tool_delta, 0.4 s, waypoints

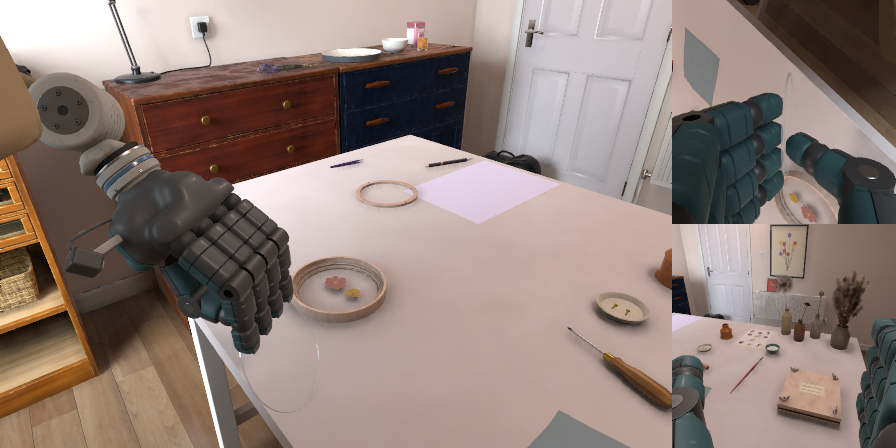R 319 126 -146, 63 7 77, 78 -3 -63, 156, tips 0 -96 181, 43 93 184, 14 93 184, -14 93 184, -43 93 184. L -104 314 389, 59 78 -20, -74 62 26, 1, tips 0 15 179, 43 -12 183, 14 -12 183, -14 -12 183, -43 -12 183. Camera 422, -2 47 88, 100 4 0

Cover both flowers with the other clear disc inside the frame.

R500500500500500500500 L495487493500499499499t500497499i500502500m500502500r500502500l500502500
